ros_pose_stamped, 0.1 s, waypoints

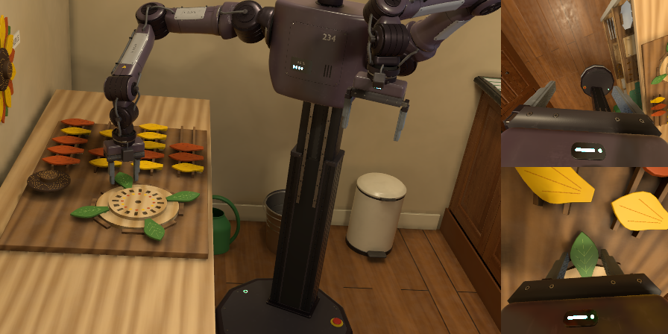R 369 -467 43, 0 0 -100, -74 67 0, 61. L 454 234 422, 0 0 -100, 0 -100 0, 110. Base. Camera 1788 413 980, -84 -29 -46, -37 92 10
right_pose: {position: {x: 0.3692, y: -0.4667, z: 0.0433}, orientation: {x: 0.406, y: -0.914, z: 0.000, w: 0.000}}
right_gripper: {position: 0.0615}
left_pose: {position: {x: 0.4539, y: 0.2345, z: 0.4220}, orientation: {x: -1.000, y: 0.000, z: 0.001, w: 0.001}}
left_gripper: {position: 0.1100}
base: {forward: 0.0000, left: 0.0000, turn_left: 0.000}

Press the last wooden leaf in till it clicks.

right_pose: {position: {x: 0.3686, y: -0.4663, z: 0.0437}, orientation: {x: 0.406, y: -0.914, z: 0.001, w: 0.002}}
right_gripper: {position: 0.0612}
left_pose: {position: {x: 0.4540, y: 0.2345, z: 0.4219}, orientation: {x: -1.000, y: 0.000, z: 0.000, w: 0.001}}
base: {forward: -0.0002, left: -0.0001, turn_left: 0.000}
